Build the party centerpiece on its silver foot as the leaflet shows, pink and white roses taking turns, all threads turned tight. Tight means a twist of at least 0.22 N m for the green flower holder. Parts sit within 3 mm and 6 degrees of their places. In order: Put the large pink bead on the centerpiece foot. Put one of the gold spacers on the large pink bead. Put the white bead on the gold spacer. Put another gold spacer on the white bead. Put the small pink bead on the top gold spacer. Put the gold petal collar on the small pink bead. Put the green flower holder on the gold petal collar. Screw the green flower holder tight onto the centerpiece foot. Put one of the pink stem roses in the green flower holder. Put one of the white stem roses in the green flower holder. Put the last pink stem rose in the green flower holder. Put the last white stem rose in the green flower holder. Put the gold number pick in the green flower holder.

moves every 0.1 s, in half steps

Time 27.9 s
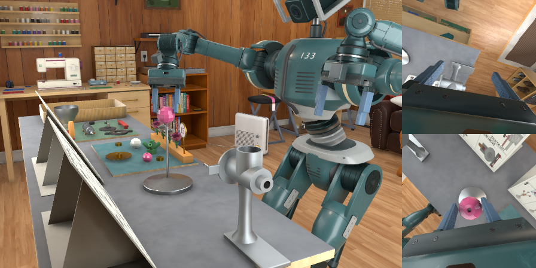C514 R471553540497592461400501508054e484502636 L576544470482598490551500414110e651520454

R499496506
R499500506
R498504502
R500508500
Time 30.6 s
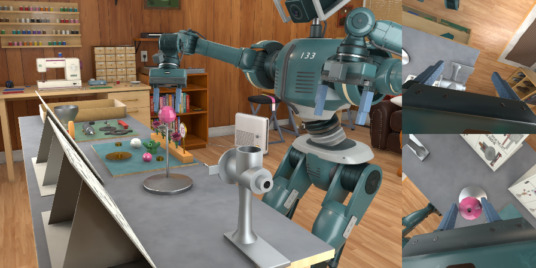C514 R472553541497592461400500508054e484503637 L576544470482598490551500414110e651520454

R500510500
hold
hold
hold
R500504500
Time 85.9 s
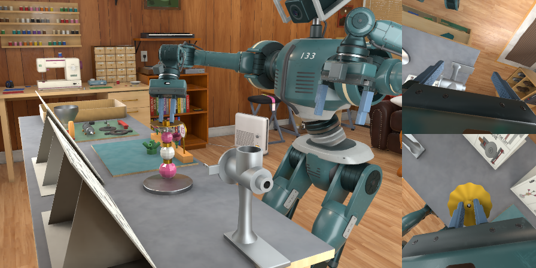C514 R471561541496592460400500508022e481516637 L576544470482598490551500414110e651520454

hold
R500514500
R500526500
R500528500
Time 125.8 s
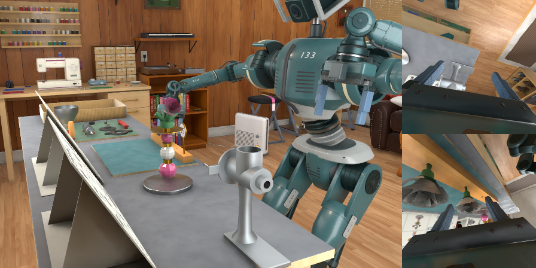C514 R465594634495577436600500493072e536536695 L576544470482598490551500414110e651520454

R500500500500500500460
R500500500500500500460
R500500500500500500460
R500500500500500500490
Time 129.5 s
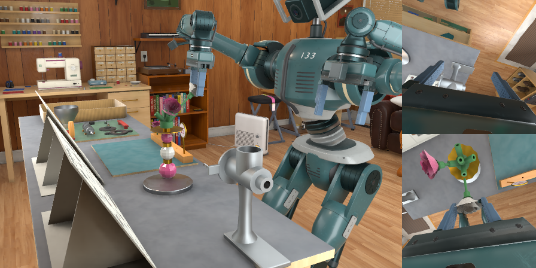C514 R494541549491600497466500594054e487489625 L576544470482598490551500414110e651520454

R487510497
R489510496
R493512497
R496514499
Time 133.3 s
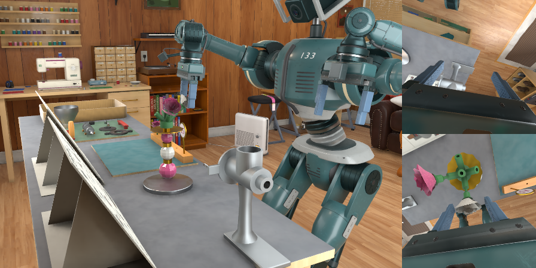C514 R487548547492600497466500594069e485494624 L576544470482598490551500414110e651520454

R496442503502502500500
R493434518501512496503
R490444539502522491500
R481460575503536485500
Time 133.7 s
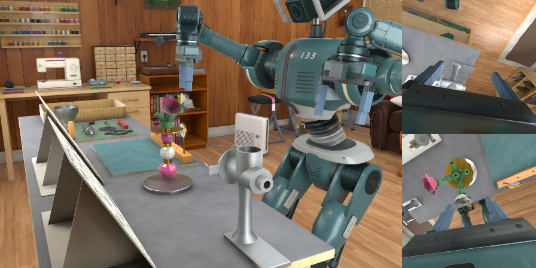C514 R485535553496600499478500597072e487490627 L576544470482598490551500414110e651520454

R475476605504550481500
R472494622501562475500
R471506625498570472500e522536616
R471516625494576469500e533546620
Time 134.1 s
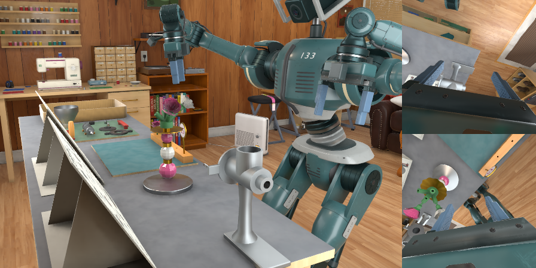C514 R479534579514599496525501597072e490496649 L576544470482598490551500414110e651520454

R470520621490580469500
R469526617486582470500
R467530617480584473500
R464532614477582476500
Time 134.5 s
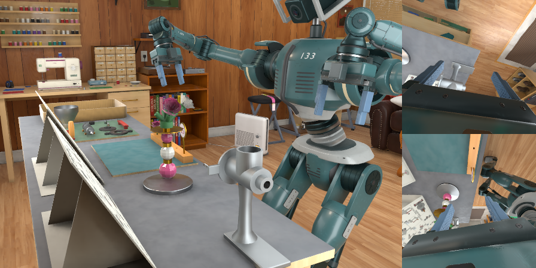C514 R472540604524592470577501564072e502511674 L576544470482598490551500414110e651520454

R462534612476580481500
R460538612475576487500
R459540610476568493500
R458542613479560496500e579562539
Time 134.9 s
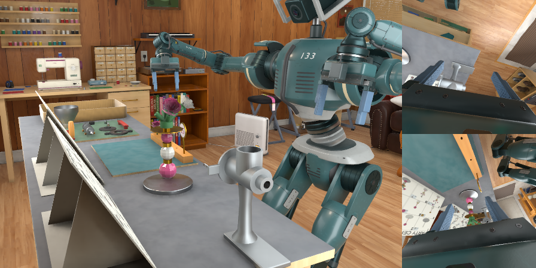C514 R464548629508582443599500514072e521527690 L576544470482598490551500414110e651520454

R458546613481550498500e566554525
R460552612488532500500e544536513
R463558616496516501500e520514506
R466564611
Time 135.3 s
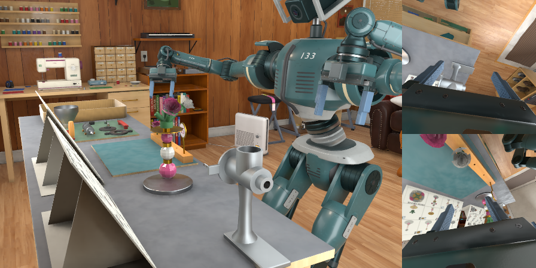C514 R455560654495577436600500492072e531535693 L576544470482598490551500414110e651520454

R469570606500500500500
R473578595
R475582579
R483574546e475490489
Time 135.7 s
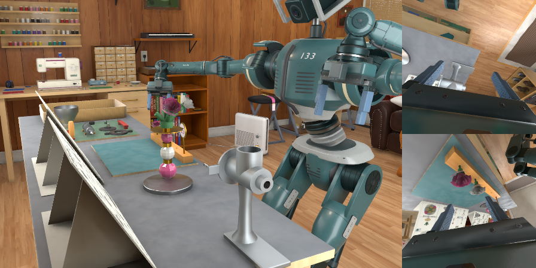C514 R450576673496576435600499492072e526532692 L576544470482598490551500414110e651520454

R491562518504500501500e484500493
R496534503
R498510500
hold
R500500498
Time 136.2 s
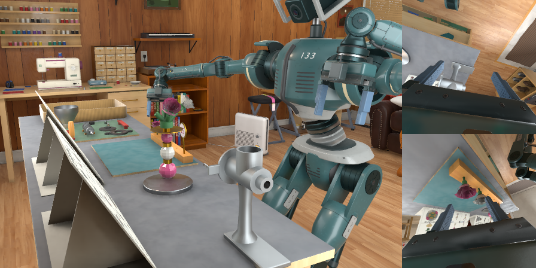C514 R449583674495577436600500492072e524532691 L576544470482598490551500414110e651520454

R499504496
R496524489
R492546481500498500500e480482492
R494552483e476480491
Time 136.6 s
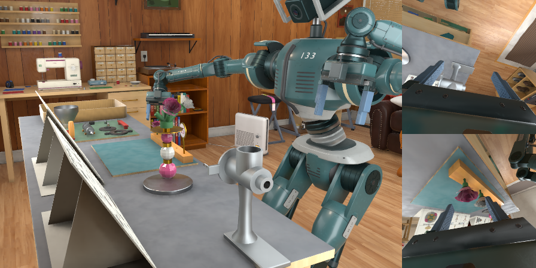C514 R448588671496577436600500493072e522530690 L576544470482598490551500414110e651520454

R500546488e480484494
R501528494
hold
hold
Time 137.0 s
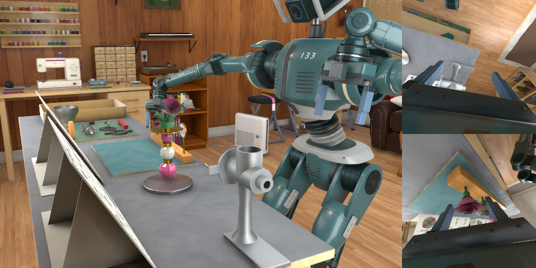C514 R448594669496577436600500493072e520528689 L576544470482598490551500414110e651520454

hold
R500500500500500500460
R500500500500500500460
R500500500500500500460
R500500500500500500460
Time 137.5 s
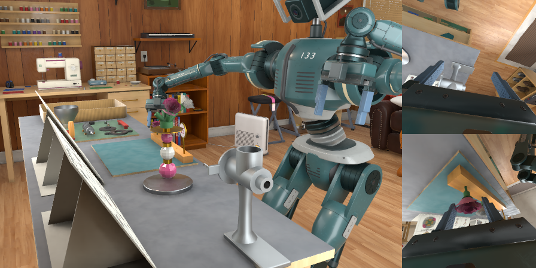C514 R448594669496577436600500493056e520528689 L576544470482598490551500414110e651520454

R500500500500500500460
R500500500500500500490
R500500500500500500490
R500500500500500500490
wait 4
R500466498500498500500
R501430496500494502500
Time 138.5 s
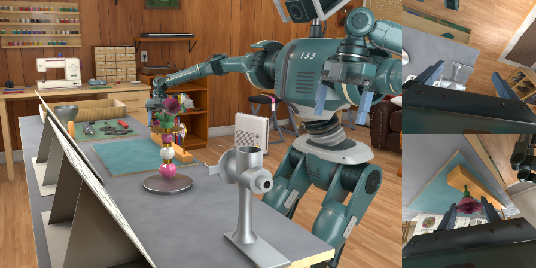C514 R448592669496577436600500494054e521528690 L576544470482598490551500414110e651520454

R506410478501474504500
R510404457502448510500
R514408430504426522500
R517414413503414534500
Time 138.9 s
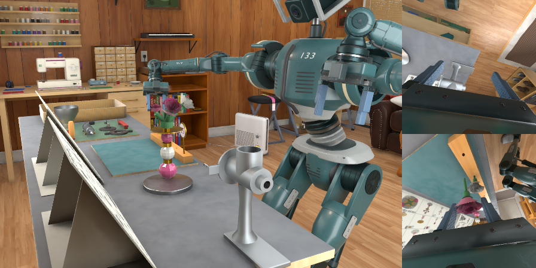C514 R450572661510579439596509528054e519526689 L576544470482598490551500414110e651520454

R516428409503410542500
R512440412505412546500
R512452418515416544500
R511458422523418540500
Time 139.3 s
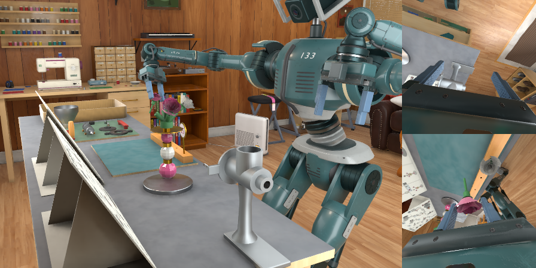C514 R453558642519587455552530580054e514523686 L576544470482598489551500414110e651520454

R509462423525416540500
R509464423523414540500
R506466419519414543500
R505466415515412544500e474466473
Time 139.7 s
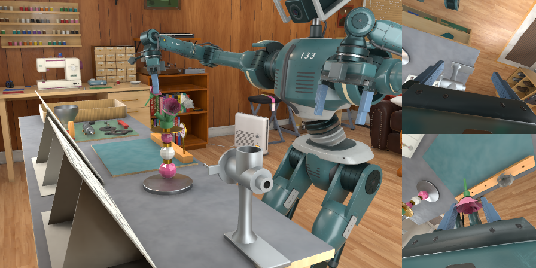C514 R455551625509598482484520597054e507518680 L576544470482598489551500414110e651520454

R504464409511408543500
R505464405508404541500
R509468396509400533500
R512470391511398522500
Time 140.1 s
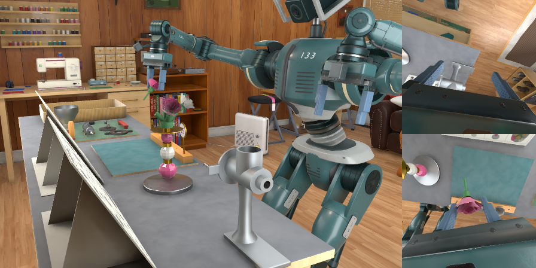C514 R456543605489599489421498561054e500510672 L576544470482598489551500414110e651520454

R517472382514396507500e452448418
R522474379516400497500
R524482379510410490500
R523494385503426487500
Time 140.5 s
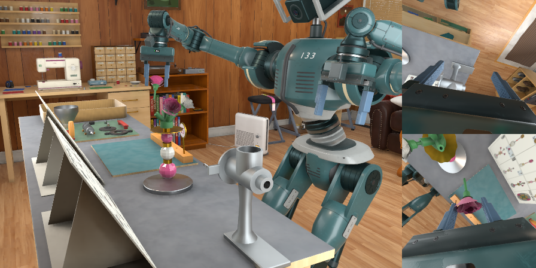C514 R460538579497600492400496491054e489500651 L576544470482598489551500414110e651520454

R521510412498450492500
R517520441497472496500
R508516472498488498500
hold
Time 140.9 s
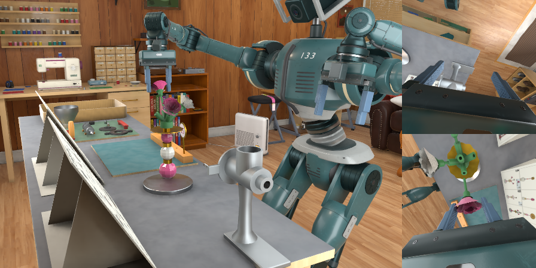C514 R464541565503600492406500466054e485500639 L576544470482598489551500414110e651520454

hold
hold
hold
R501502494
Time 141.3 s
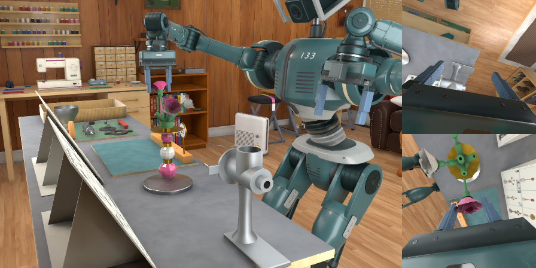C514 R464541565503600491406500466054e485500639 L576544470482598490551500414110e651520454

R501506487
R501510487
R502512491
R503514493
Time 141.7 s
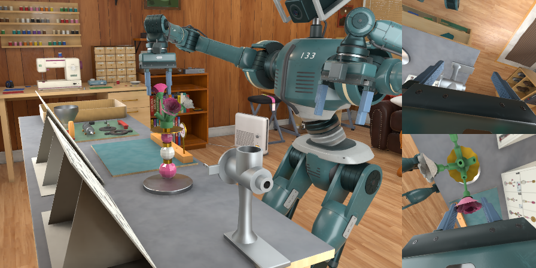C514 R464543562503600491406500466054e485500638 L576544470482598490551500414110e651520454

R503516493
R503512493
R503508493
R501504496
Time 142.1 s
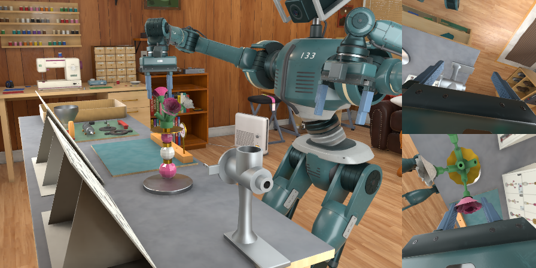C514 R465545561503600492406500466054e484501637 L576544470482598490551500414110e651520454

hold
hold
R502508491
R505516485
R507518482
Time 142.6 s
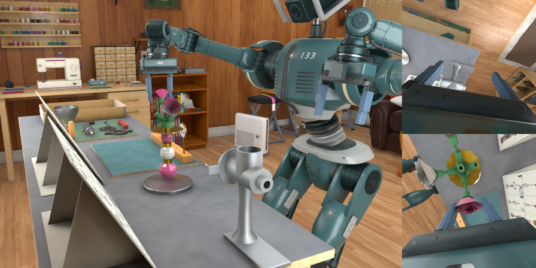C514 R465547559503600491406500466054e484502635 L576544470482598490551500414110e651520454

R507516484
R504510491
R501504496
hold
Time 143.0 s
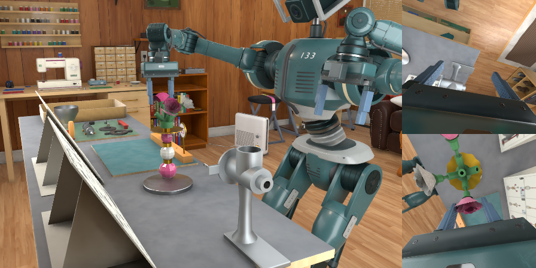C514 R466549557503600492406500466054e483502634 L576544470482598489551500414110e651520454

hold
R500500500
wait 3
R500500498500500500515
hold
hold
